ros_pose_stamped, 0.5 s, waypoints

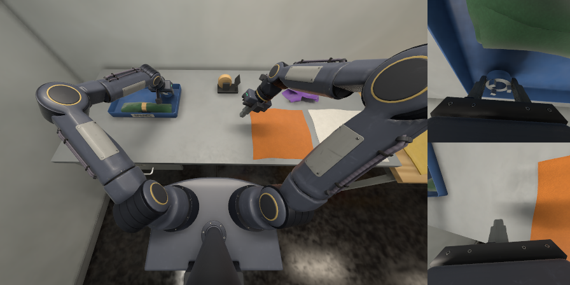R 447 -133 964, 0 43 -90, -1 -90 -43, 0. L 668 270 885, 48 0 -87, 1 100 0, 55. Base. Head 0 63. Camera 37 0 1489, 45 0 -89, 0 -100 0
right_pose: {position: {x: 0.4472, y: -0.1334, z: 0.9645}, orientation: {x: -0.976, y: 0.003, z: -0.001, w: 0.218}}
right_gripper: {position: 0.0000}
left_pose: {position: {x: 0.6680, y: 0.2702, z: 0.8847}, orientation: {x: 0.003, y: 0.968, z: 0.001, w: 0.250}}
left_gripper: {position: 0.0551}
base: {forward: 0.0000, left: 0.0000, turn_left: 0.000}
head: {pan: -0.002, tilt: 1.100}

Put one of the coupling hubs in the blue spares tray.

right_pose: {position: {x: 0.4473, y: -0.1335, z: 0.9644}, orientation: {x: -0.975, y: 0.005, z: -0.001, w: 0.220}}
left_pose: {position: {x: 0.6681, y: 0.2702, z: 0.8770}, orientation: {x: 0.003, y: 0.968, z: 0.002, w: 0.251}}
left_gripper: {position: 0.0761}
base: {forward: 0.0005, left: -0.0004, turn_left: 0.000}
head: {pan: -0.013, tilt: 1.085}
